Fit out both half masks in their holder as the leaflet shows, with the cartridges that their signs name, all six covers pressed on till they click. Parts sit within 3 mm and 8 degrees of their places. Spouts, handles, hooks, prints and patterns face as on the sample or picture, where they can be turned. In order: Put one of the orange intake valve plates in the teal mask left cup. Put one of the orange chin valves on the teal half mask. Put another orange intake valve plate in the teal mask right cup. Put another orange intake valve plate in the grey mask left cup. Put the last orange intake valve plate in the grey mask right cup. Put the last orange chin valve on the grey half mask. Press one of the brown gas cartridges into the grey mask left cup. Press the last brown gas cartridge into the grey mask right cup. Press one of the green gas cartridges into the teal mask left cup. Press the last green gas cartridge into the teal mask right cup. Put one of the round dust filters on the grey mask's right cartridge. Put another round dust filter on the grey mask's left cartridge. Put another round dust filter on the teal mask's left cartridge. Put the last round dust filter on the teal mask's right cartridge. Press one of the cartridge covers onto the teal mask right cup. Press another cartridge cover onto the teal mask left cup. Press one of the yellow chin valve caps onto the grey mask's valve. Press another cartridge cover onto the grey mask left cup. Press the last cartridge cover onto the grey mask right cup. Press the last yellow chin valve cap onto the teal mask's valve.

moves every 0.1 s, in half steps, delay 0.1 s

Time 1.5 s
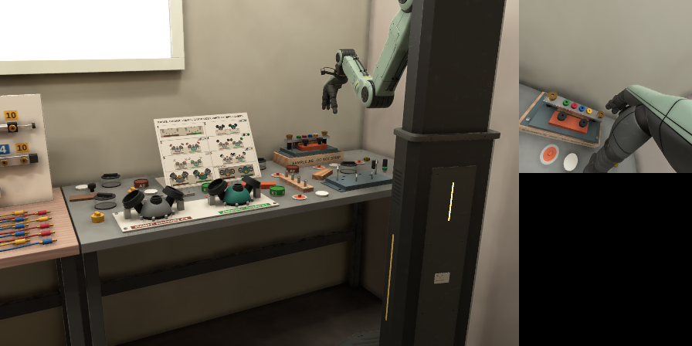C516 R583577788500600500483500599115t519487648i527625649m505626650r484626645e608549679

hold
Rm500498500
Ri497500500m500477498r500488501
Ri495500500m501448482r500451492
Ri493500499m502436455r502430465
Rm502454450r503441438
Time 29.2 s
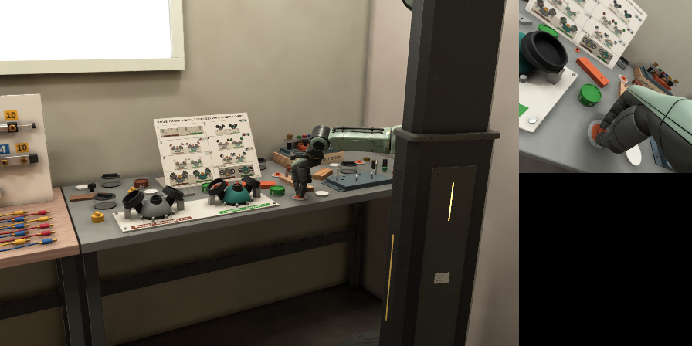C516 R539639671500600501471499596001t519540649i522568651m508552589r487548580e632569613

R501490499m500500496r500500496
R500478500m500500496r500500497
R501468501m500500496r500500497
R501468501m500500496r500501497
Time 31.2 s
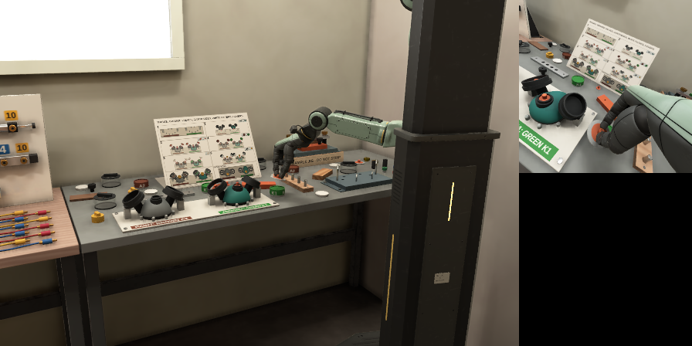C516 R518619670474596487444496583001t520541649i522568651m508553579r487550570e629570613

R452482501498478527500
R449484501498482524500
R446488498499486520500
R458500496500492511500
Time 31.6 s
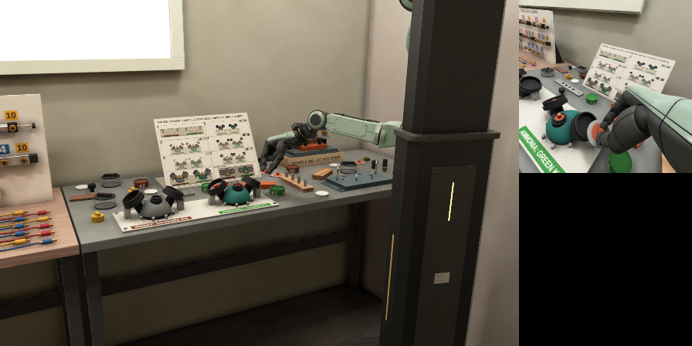C516 R506615670459589480433486573001t520541649i522568651m508553579r487550570e624570615

R470510495
R486510497
R496502498
hold
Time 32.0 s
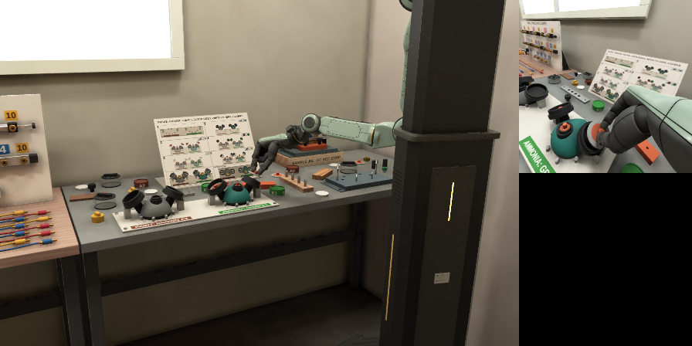C516 R499616669456587478431483570001t520541649i522568651m508553579r487550570e621570617

hold
R499506499
R496510498501498501500
R494514497
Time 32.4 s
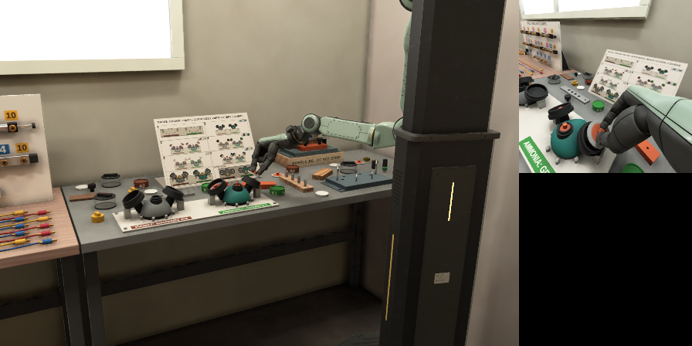C516 R499616669455587478431483571001t520541649i522568651m508553579r487550570e621570617

R494514497
R494514497
R493512496
R492514497
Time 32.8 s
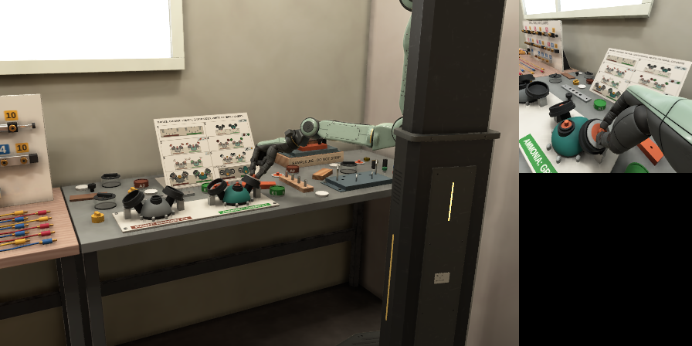C516 R498619668455587478431482570001t520541649i522568651m508553579r487550570e620570618

R492518497
R493514496
R494510497
hold
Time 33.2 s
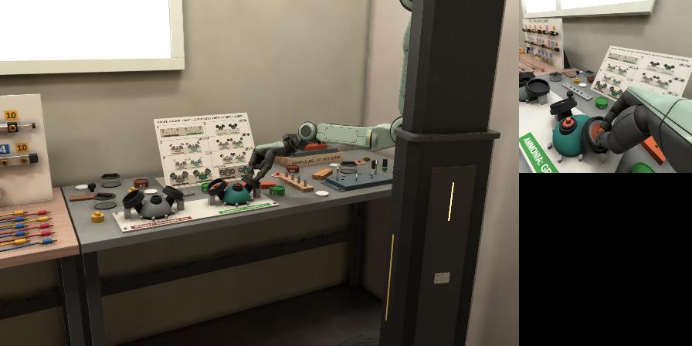C516 R496623667455587478431482570001t520541649i522568651m508553579r487550570e619570618

R499502499
hold
hold
Rt500505499i501495499
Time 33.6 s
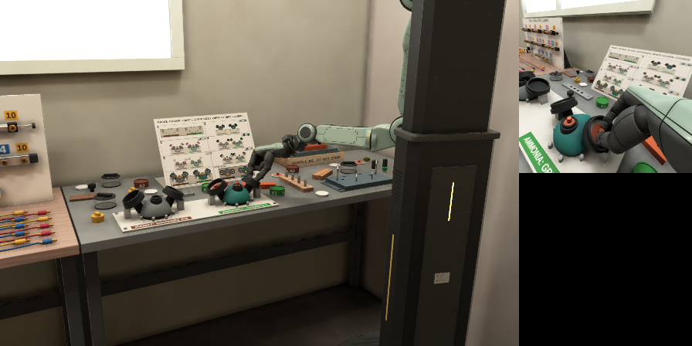C516 R496624667455587478431482570001t520541649i522568651m508553579r487550570e618570619

R501498501t500502500i500498500
Rt500499500i500501500
hold
Rt500499500i500501500
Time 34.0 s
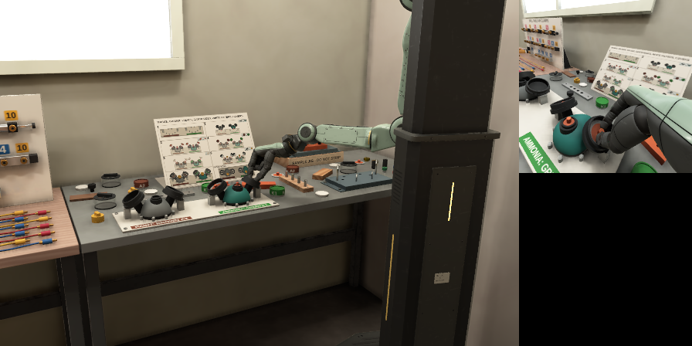C516 R496623667455587478431482570002t519540649i521569651m508553579r487550570e619570619

R501496501i500501500
R506486503t500497500i499503500
R512478508t501500500i500501500m500500501r500500501
R520478525t500497500i499505500m500499504r500499504
